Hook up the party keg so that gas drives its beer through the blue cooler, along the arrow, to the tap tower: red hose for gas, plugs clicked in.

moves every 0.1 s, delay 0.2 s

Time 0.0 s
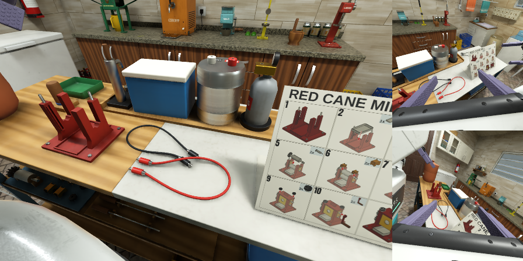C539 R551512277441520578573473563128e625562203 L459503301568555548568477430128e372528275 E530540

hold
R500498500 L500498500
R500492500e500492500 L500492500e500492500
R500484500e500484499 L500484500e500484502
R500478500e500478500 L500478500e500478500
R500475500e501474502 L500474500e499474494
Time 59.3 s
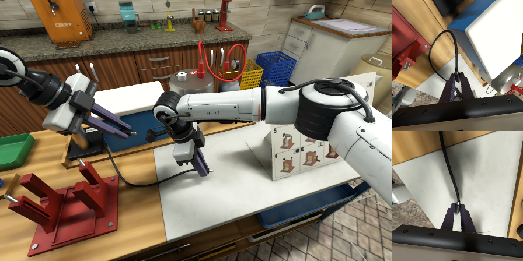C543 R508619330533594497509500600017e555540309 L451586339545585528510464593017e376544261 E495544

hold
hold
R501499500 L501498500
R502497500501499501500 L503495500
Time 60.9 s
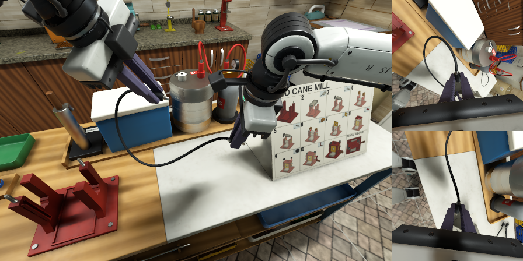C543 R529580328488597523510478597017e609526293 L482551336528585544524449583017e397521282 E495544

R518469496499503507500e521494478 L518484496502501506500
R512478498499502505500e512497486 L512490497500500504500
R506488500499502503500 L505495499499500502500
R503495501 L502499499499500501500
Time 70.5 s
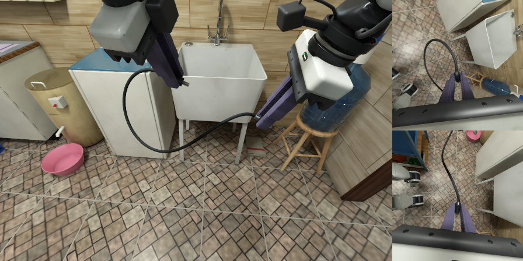C543 R538564326477595523519481596017e619523283 L490542334519587546530450581017e409511286 E495544

B572504559
B573504559
R499500500 B573504560
B574504560
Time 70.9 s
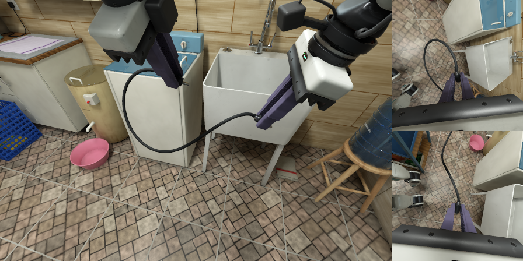C543 R538564326477595523519481596017e619523283 L490542334519587546530450581017e409511286 E495544

L499500500 B574504560
B574504560
B573504560
B572504560
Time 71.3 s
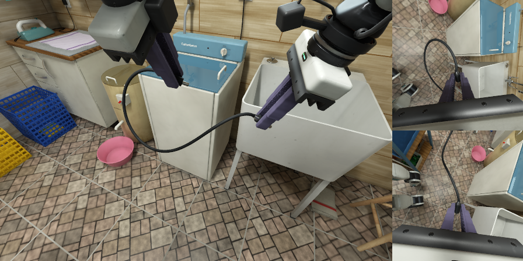C543 R538564326477595523519481596017e619523283 L490542334519587546531450581017e409511286 E495544

B572504559
B571504558
B569504556
B568504555
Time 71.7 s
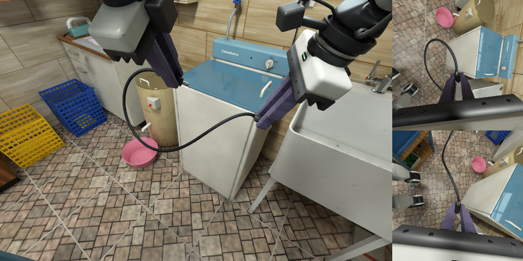C543 R538564326477595523519481596017e619523283 L490542334519587546530450581017e409511286 E495544

B566503554
B564503552
B561503550
B558502548
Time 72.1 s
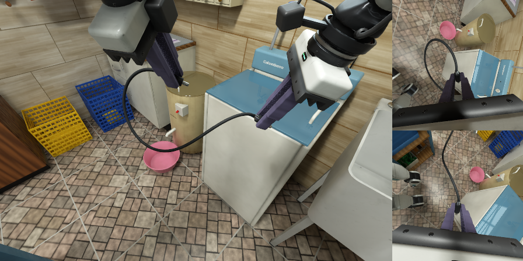C543 R538564326477595523519481596017e619523283 L490542334519587546530450581017e409511286 E495544

B556502546
B553502543
L500500500 B550502541
B546502538
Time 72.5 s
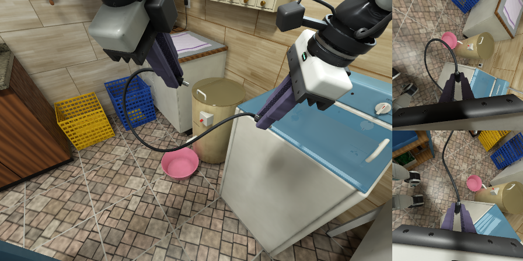C543 R538564326477595523519481596017e619523283 L490542334519587546530450581017e409511286 E495544

B543501535
B539501532
R501500500 B536501529
B532501526
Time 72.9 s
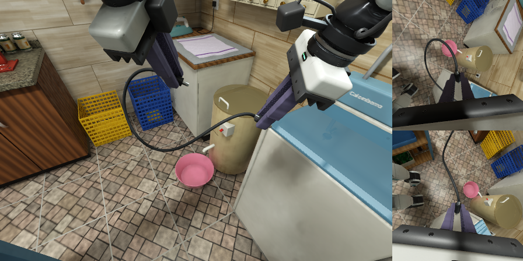C543 R538564326477595523519481596017e619523283 L490542334519587546530450581017e409511286 E495544

B528500523
B523500519
L501499499 B519500515
R501499499 L501499499 B515500512
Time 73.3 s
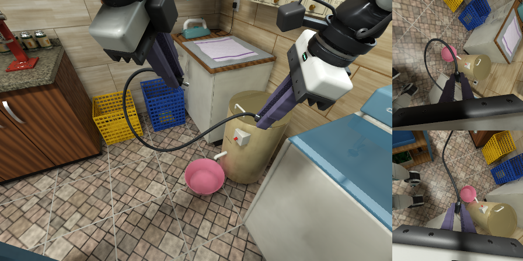C543 R538564326477595523519481596017e619523282 L490543334519587546530450581017e409511286 E495544

B510500509
B506500505
hold
B503500503
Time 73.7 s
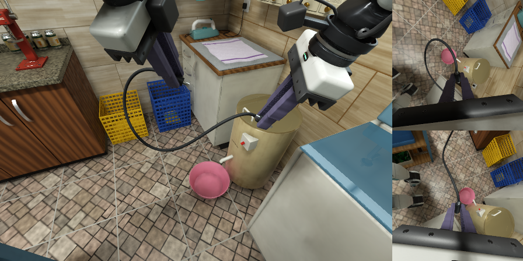C543 R538564326477595523519481596017e620523282 L490542334519587546530450581017e410511286 E495544

B507500506
B513500511
B518501515
B522501519
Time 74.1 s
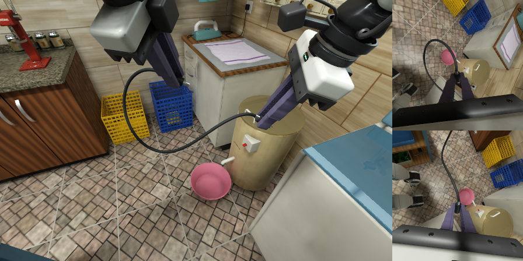C543 R538564326477594523519481596017e620523283 L490542334519587546530450581017e410511286 E495544

B526500522
R499500500 B531500526
L500501501 B535501529
B539502533
